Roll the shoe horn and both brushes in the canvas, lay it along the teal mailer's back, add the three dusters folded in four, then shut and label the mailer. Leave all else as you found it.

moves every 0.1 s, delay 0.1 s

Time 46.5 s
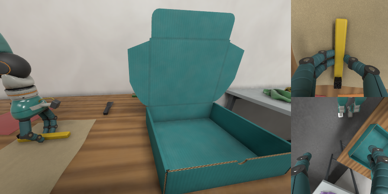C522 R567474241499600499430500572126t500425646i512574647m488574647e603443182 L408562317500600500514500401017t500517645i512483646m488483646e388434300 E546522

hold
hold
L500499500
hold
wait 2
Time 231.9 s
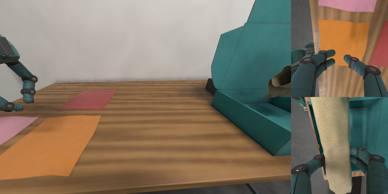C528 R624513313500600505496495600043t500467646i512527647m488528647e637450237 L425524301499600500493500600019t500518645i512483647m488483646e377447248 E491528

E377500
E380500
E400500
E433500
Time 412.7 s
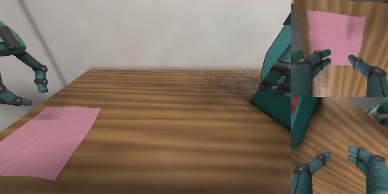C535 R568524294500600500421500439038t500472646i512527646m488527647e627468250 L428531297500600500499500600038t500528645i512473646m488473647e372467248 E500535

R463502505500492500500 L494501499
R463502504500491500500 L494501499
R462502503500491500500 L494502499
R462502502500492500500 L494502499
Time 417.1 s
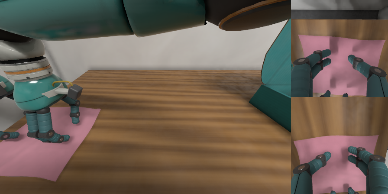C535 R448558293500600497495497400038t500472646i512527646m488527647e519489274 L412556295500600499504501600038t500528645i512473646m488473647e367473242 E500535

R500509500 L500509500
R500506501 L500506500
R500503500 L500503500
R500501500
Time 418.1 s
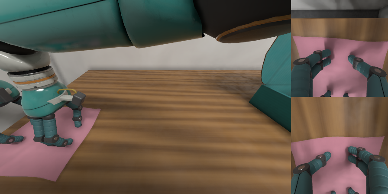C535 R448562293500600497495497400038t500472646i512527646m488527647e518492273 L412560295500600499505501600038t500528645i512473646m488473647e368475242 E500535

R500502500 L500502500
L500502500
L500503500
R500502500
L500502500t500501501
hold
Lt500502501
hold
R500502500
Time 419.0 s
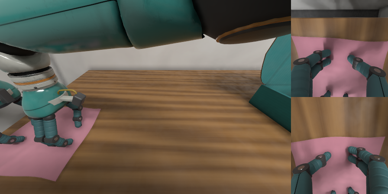C535 R448562293500600497495497400038t500472645i512527646m488527647e518492273 L412560296500600499505501600037t500527645i512473646m488473646e368475242 E500535

hold
Lt500503501
Rt500504500i500496500m500496500 Lt500497500i500504500m500504500
Ri500495500m500495500 L500501500t500496500
Rt500505500m500495500 Li500504500m500505500
Rt500504500i500495500m500495500 Lt500495500i500504500m500505500
R500501499t500504500i500495500m500495500 L499502499t500495500i500504500
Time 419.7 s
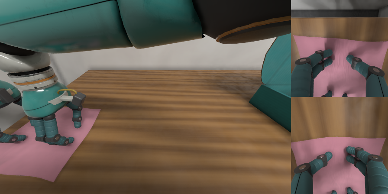C535 R448562293500600497495497400030t500475645i512523646m488522647e518492273 L412560296500600499505501600031t500524645i512476646m488477646e368475242 E500535

Rt500504500i500495500m500495500 Li500504500m500505500
Rt500504500i500495500m500495500 Lt500495500i500504500m500504500
Rt500504500i500495500m500495500 Lt500495500i500504500m500505500
Rt500504500i500495500m500495500 Li500504500m500505500
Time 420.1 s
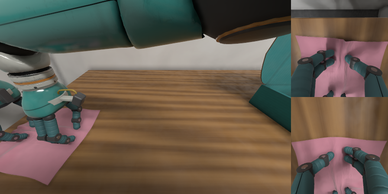C535 R448562293500600497495497400019t500480645i512516646m488516647e518492273 L412560296500600499505501600021t500519645i512481646m488482646e368475242 E500535

Rt500504500i500495500m500495500 Lt500495500i500504500
Rt500504500i500495500m500495500 Lt500495500i500504500m500505500
Rt500504501i500495500m500495500 Lt500495500i500504500m500505500
R500502500t500504501i500495500m500495500 L500502499t500495500i500504500
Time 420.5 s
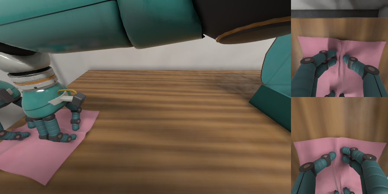C535 R448562293500600497495497400009t500485645i512511647m488511647e518492273 L412560296500600499505501600011t500515645i512486646m488487646e368475242 E500535

Rt500504501i500495500m500494500 Lt500495500i500504500m500505500
Rt500505500i500495500m500494500 Lt500495500i500504500m500505500
Rt500505500i500495500m500494500 Lt500495500i500504500m500505500
Rt500506500i500495500m500493499 Lt500495500i500505500m500505500
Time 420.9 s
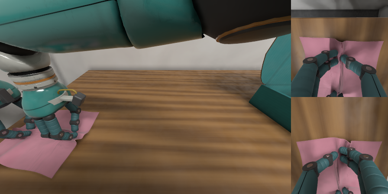C535 R448562293500600497495497400000t500490645i512506647m488507648e518492273 L412560296500600499505501600002t500510646i512490646m488492647e368475242 E500535

R500502500500500500500t500505500i500494500m500493499 Lt500495500m500505500
Rt500505500 Lt500495500i500505500m500505500
R501502501t500510495i500492496m500491496 L499502500t500494500i500505500m500506500
R501502501t500519490i500485492m500483492 L499502500t500499499i500506499m500501499
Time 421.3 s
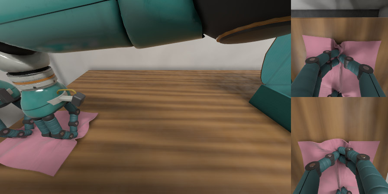C535 R448561293499600497495497400000t500492647i512503648m488504648e518492274 L412560296500600499505501600000t500507647i512492648m488493648e368475242 E500535

Rt500526484i500479488m500477487 Li500507499
Rt500524486m500478488 L499502500t500495498i500504498m500505498
Rt500520488 Lt500486494i500509496m500512496
Rm500483490 Lt500477489i500515492m500518492
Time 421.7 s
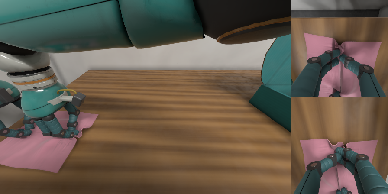C535 R448562293499600497495497400000t500498643i512499646m488499646e518492273 L412560296500600499505501600000t500508647i512493647m488494648e368475242 E500535

Lt500472484i500520489m500523488
hold
R501502501
hold
L499502499
hold
L498503500
R501503500
hold
R501502501 L498502500
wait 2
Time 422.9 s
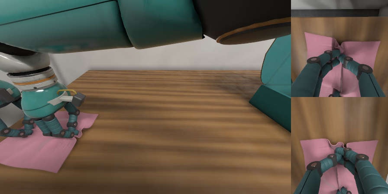C535 R448562293499600497495497400000t500498643i512499646m488499646e518492273 L412560296500600499505501600000t500506646i512494647m488494647e368475242 E500535

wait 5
R501499500 L499500500
R500497500 L499498500
R499493501 L500494500
R499490500i500484491 L501492500
R499491500 L501493500
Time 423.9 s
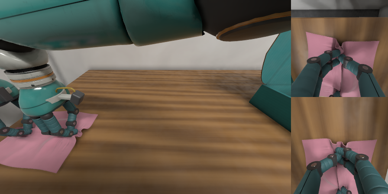C535 R447559293500600497495497400000t500498643i512499645m488498646e518490274 L412558295500600499505501600000t500506646i512494647m488495647e368474242 E500535

R499494500 L501495500m500521489
hold
hold
hold
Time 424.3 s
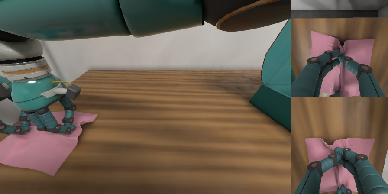C535 R447557293500600497495497400000t500499643i512497645m488497645e518490274 L412556295500600499505501600000t500506646i512494647m488495647e367474242 E500535

hold
hold
L501501500
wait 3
R500501500t500514491i500489493m500489493
R500502501501500500500t500500497i500503498m500503498
R500503502t500484502i500516501m500519502
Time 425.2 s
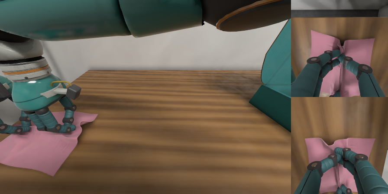C535 R447557293500600497495497400000t500499643i512497645m488497645e518490274 L413557295500600499505501600000t500506646i512494647m488495647e368474242 E500535

R500503502501500500500t500483502i500522502m500524502
Rt500480504
Rt500486503i500515502
Rt500493501
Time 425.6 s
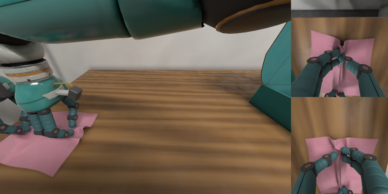C535 R447558294500600498495498400019t500482645i512517646m488519647e518490274 L413557295500600499505501600000t500506646i512494647m488495647e368474242 E500535

hold
Rt500499500i500501500
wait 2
R500503500
R500506500
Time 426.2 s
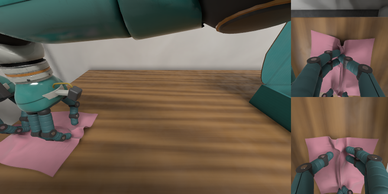C535 R447558294500600498495498400028t500477645i512522647m488522647e518490274 L413557295500600499505501600000t500506646i512494647m488495647e368474242 E500535

R500508500501500499500
R500508500
hold
hold
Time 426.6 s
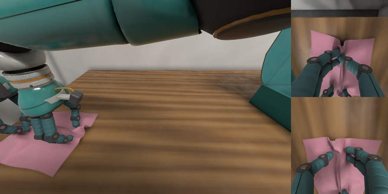C535 R447561294500600499495499400028t500477645i512522647m488522647e517491273 L413557295500600499505501600000t500506646i512494647m488495647e368474242 E500535

hold
hold
R500501500
R500502500
R500503500
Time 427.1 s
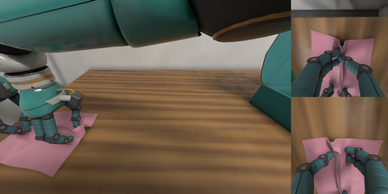C535 R447562294500600499495499400027t500477645i512522647m488522647e517491273 L413557295500600499505501600000t500506646i512494647m488495647e368474242 E500535

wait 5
Rt500499500
hold
hold
Rt500504500i500495500m500495500
hold
Rt500505500i500495500
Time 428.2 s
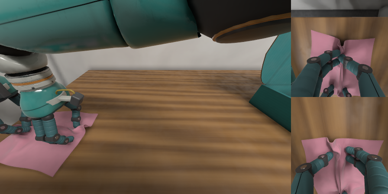C535 R447562294500600499495499400025t500478645i512520647m488520647e517492273 L413557295500600499505501600000t500506646i512494647m488495647e368474242 E500535

Rt500505500i500495500m500495500
Rt500504500i500495500m500495500
Rt500504500i500495500m500495500
Rt500504500i500495500m500495500
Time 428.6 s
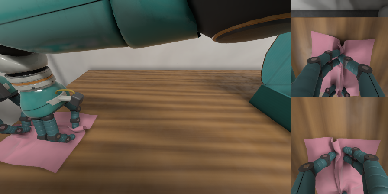C535 R447562294500600499495499400014t500484645i512514647m488515646e517492273 L413557295500600499505501600000t500506646i512494647m488495647e368474242 E500535

Rt500504500i500495500m500495500
Rt500504500i500495500m500495500
Rt500504500i500495500m500495500
Rt500504500i500495500m500495500
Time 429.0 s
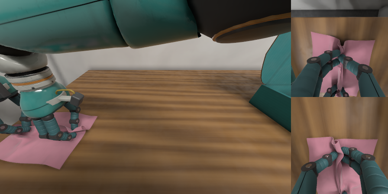C535 R447562294500600499495499400004t500488645i512509647m488510646e517492273 L413557295500600499505501600000t500506646i512494647m488495647e368474242 E500535

Rt500504500i500495500m500495500
Rt500504500i500495500m500495500
Rt500505500i500494500m500495500
Rt500500499m500494500
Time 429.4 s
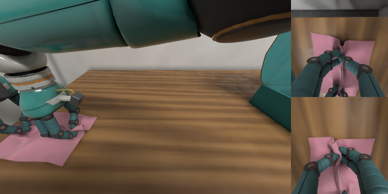C535 R447562294500600499495499400000t500490646i512506648m488506647e517491273 L413557295500600499505501600000t500506646i512494647m488495647e368474242 E500535

R501502501t500507497i500494497m500494497
R501502501t500517492i500486493m500487493
Rt500526486i500481489m500482489
Rt500527485i500479489m500480489
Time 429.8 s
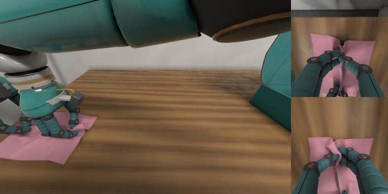C535 R447562294500600499495499400000t500491646i512505647m488504647e517491273 L413557296500600499505501600000t500506646i512494647m488495647e368474242 E500535

R500501500
hold
hold
hold
R500502500
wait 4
R500501500
hold
hold
hold
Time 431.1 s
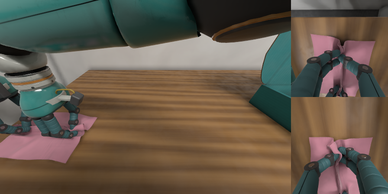C535 R447562294500600499495499400000t500491646i512504647m488504647e517491273 L413557295500600499505501600000t500506646i512494647m488495647e368474242 E500535

R500497500 L500497500
R500492500 L500495500
R500486500 L500491500
R500482500 L500488500
R500478500 L501485500
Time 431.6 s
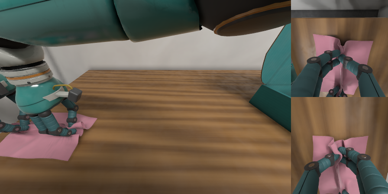C535 R447557294500600499495499400000t500492645i512504647m488504647e518489274 L413554295500600499505501600000t500506646i512494647m488495647e367472242 E500535

R502476500 L502482500
R505474500 L505477500
R509474499 L509475499
R513476499 L513476499
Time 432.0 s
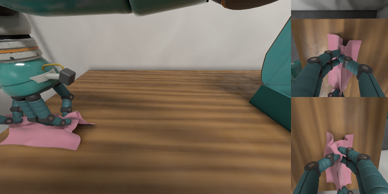C535 R449546294500600500495500400000t500492645i512504647m488504647e521484278 L415545295500600499505501600000t500506646i512494647m488495647e367468241 E500535

R516479500 L515477499
R517484500499499500500 L517483499
R519488500 L518488500500499500500
R521492500500499500500 L521492499500498500500
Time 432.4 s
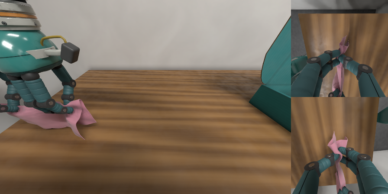C535 R455538294500600499495499400000t500492645i512504647m488504647e527482281 L420536295500600499505501600000t500506646i512494647m488495647e368466244 E500535

R522493499500498500500 L523493499
R524494499 L524494499500499500500
R526495500500499500500e527498509 L525495499500499500500
R528496500500499500500 L527496499500498500500
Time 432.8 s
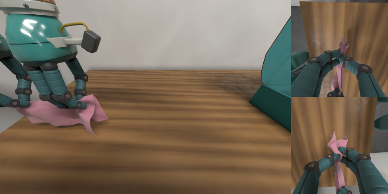C535 R466534293500600499498499400000t500492645i512504647m488504647e541482286 L432533294500600499503501600000t500506646i512494647m488495647e373469252 E500535

R529496500500498500500 L528496499
R529496500 L529496499501499500500e515503519
R527499499500499499500 L527499499e516503519
R526500499500499499500 L526499499500499500500
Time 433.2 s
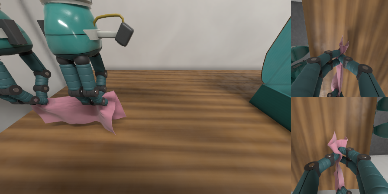C535 R477531289500600500501500400000t500492645i512504647m488504647e552480285 L443529290500600500500500600000t500506646i512494647m488495647e378469256 E500535

R526501500 L525501499
R526499501 L526500500
R526500500 L526500499
R526501499 L526501499
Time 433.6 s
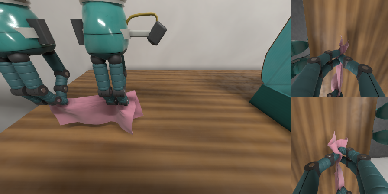C535 R489531289500600500501500400000t500492645i512504647m488504647e563481285 L454529290500600500499500600000t500506646i512494647m488495647e386472264 E500535

R526501499 L525501499
R526502500 L526502500
R525502500 L525502500
R523503500 L523502499
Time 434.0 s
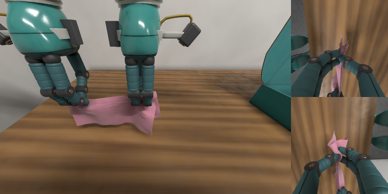C535 R500531289500600500501500400000t500492645i512504647m488504647e575482283 L466530290500600500499500600000t500506646i512494647m488495647e395474271 E500535

R520502500 L520502499
R515502500 L515503499
R510502500 L510502500
R505501500 L505501500
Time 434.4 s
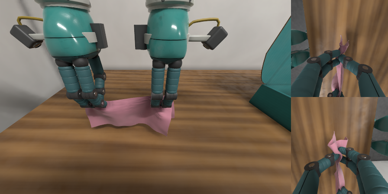C535 R508533289500600500501500400000t500492645i512504647m488504647e581483281 L474531290500600500499500600000t500506646i512494647m488495647e401476275 E500535

R502500500
hold
hold
hold
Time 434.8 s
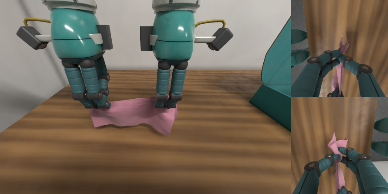C535 R509533289500600500501500400000t500492645i512504647m488504647e582482281 L475531290500600500499500600000t500506646i512494647m488495647e402476275 E500535

hold
hold
hold
R500503501 L500502501
R500506501 L500505502
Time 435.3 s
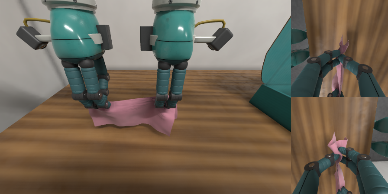C535 R509533289500600500501500400000t500492645i512504647m488504647e582483281 L475531290500600500499500600000t500506646i512494647m488495647e402476275 E500535

R500509502499500501500 L500509502
R499511503 L500511503499500500500
R499513505499500500500 L500513505
R499514507 L501514506499500500500
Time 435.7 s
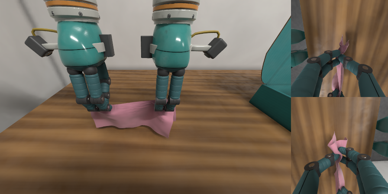C535 R509537290500600498501498400000t500492645i512504647m488504647e582485281 L475535291500600499499501600000t500506646i512494647m488495647e402479275 E500535

R499513507499500500500 L501514507
R500513507 L500513508499500500500
R500512509498500500500 L500512509497500499500
R500511510496500500500 L500511510496500499500
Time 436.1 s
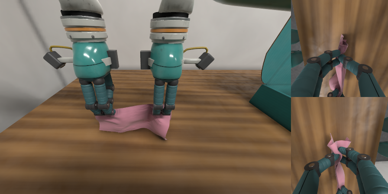C535 R509543293500600497501497400000t500492645i512504647m488504647e581488280 L475541294500600497499503600000t500506646i512494647m488495647e404482275 E500535

R500510511495500500500 L500510511496500500500
R500510512496500500500 L500510512496500500500
R500510512496500501500 L500511513496500500500
R500510512496500501500 L500511512496500500500
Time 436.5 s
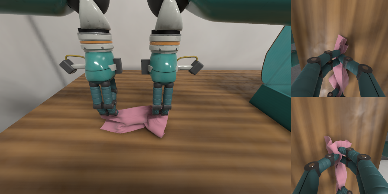C535 R509548298500599490501490401000t500492645i512504647m488504647e578490280 L475546299500599490499510599000t500506646i512494647m488495647e407484275 E500535

R500510512497500500500 L500511512497500500500
R500510511497500500500 L500510512497500500500
R500510512497500500500 L500510512497500500500
R500509512497500500500 L500510513497500500500
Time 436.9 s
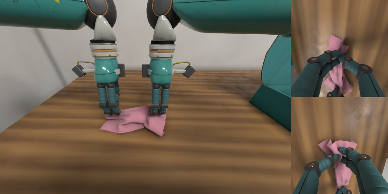C535 R509552303500599484501484401000t500492645i512504647m488504647e575491281 L475550304501599484499516599000t500506646i512494647m488495647e411486277 E500535

R499508512497500500500 L500509513497500500500
R500508513496500500500 L500509513497500500500
R500508512497500500500 L500508512497500500500
R500506510498500500500 L500506510497500500500
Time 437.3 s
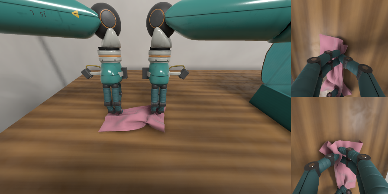C535 R508556308500598479501479402000t500492645i512504647m488504647e571492281 L475554309501598480499520598000t500506646i512494647m488495647e414488278 E500535

R500504508498500500500 L500504508
R500503506 L500503506499500500500
hold
hold
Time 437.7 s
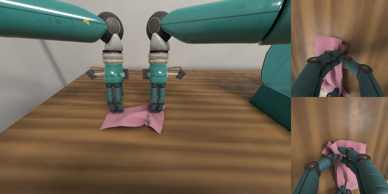C535 R508558312500597476501476403000t500492645i512504647m488504647e568492282 L474556313501597476499524597000t500506646i512494647m488495647e418488279 E500535

hold
R500494500501500500500 L500494501502499500500
R500487501503500500500 L500488501504499501500
R500480503506500499500 L500480501507500501500
